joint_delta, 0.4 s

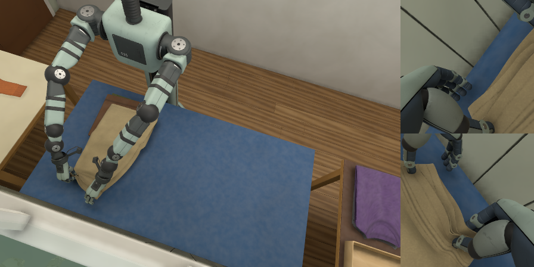R joints 85 3 45 37 20 -17 -44, 679 -69 30, -10 12 -99, 95 30 -6, 0, tips 12 32 104, 18 43 106, 3 43 106, -11 39 102. L joints 82 1 43 39 12 5 -39, 714 58 24, 19 -12 -98, -96 18 -21, 54, tips 13 -5 105, 18 -72 105, 3 -72 105, -10 -72 102. Torso joints 770. Base. Camera 753 515 1175, -42 -9 -91, -37 93 7

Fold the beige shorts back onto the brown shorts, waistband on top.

R499499500497499498500500t506539475i496473484m501486491r500500500 L483489497457489483496496t498495499i500499500m500500500r499501501 B500500500
